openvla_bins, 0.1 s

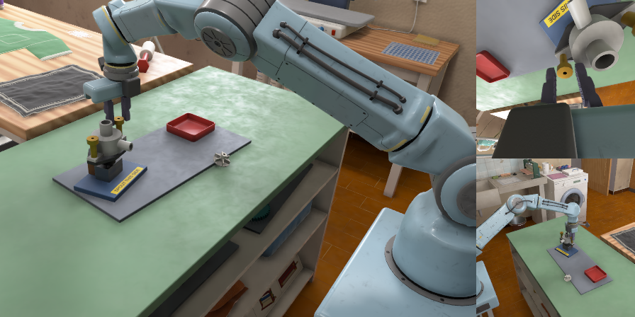R -245 -92 974, -8 85 52, -68 34 -66, 28. Base. Camera 586, 9 -85 -52

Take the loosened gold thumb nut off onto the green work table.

127 129 128 127 126 128 63 128 128 128
